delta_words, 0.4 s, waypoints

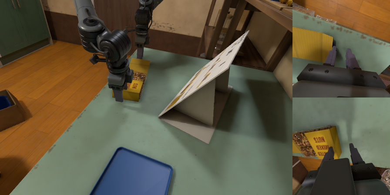R -63 384 494, 4 97 23, -16 23 -96, 52. L -2 410 883, -1 100 -4, 15 4 99, 32. Base. Camera 432, 5 63 78, 100 -8 0

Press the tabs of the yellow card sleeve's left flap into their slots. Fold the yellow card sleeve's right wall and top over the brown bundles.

R left 1 down 4 away 2 tipaway 0 close 1 L left 4 up 10 near 24 tipnear 1 open 1 B500500500
